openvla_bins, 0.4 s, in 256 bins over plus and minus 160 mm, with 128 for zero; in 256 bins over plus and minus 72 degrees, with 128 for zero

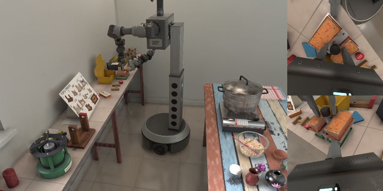R -143 -281 2572, -74 66 -12, -48 -39 79, 0. L -229 -295 2500, 5 88 46, 34 42 -84, 44. Base. Camera 1794, -4 -88 -46

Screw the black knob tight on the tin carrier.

128 128 128 128 128 128 3 128 128 128 124 55 89 103 128 128 128
